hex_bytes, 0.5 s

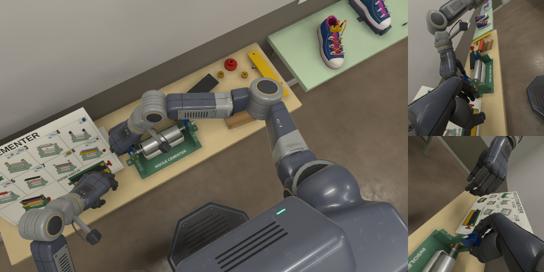R -221 904 262, -10 99 12, -84 -2 -55, 17, tips 15 31 124, 21 64 125, 4 63 125, -13 58 122, -27 61 109. L -262 868 107, 0 100 0, -50 0 -87, 34, tips 15 -22 125, 21 -71 126, 4 -71 126, -12 -72 122, -27 -74 109. Base. Camera 1908, 2 95 32, 100 -2 0

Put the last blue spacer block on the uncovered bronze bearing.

81C7FF8DD7E6802805FAF800800800800800800800800800800800800800800800800800800800800800A5D800800800800800800800800800800800800800800800800800800
